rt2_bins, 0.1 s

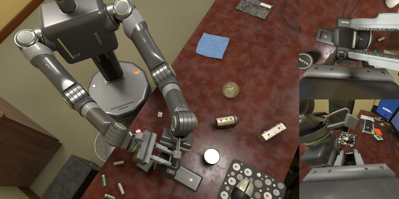R 773 204 221, 56 70 -44, 83 -52 22, 30. L 744 219 141, 23 -34 -91, -57 -81 16, 69. Camera 891 199 1008, -42 1 -91, 29 95 -13

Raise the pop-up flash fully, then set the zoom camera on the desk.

0 128 128 128 128 128 128 208 128 128 128 128 128 128 128
